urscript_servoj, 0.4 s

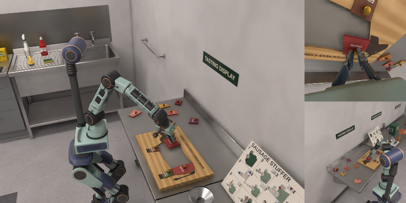R joints 43 26 3 96 32 59 -99, 507 -241 70, 35 32 -88, -66 75 1, 15. Torso joints 266. Base. Camera 155 -1556 1142, 15 85 -50, 98 -19 -2
servoj([0.7504, 0.4483, 0.0447, 1.6734, 0.5550, 1.0300, -1.7251])
rq_move(228)
set_torso([0.266])
set_base([0.000, 0.000, 0.0000])

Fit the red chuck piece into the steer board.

servoj([0.7491, 0.4591, 0.0486, 1.6882, 0.5611, 1.0060, -1.7359])
rq_move(240)
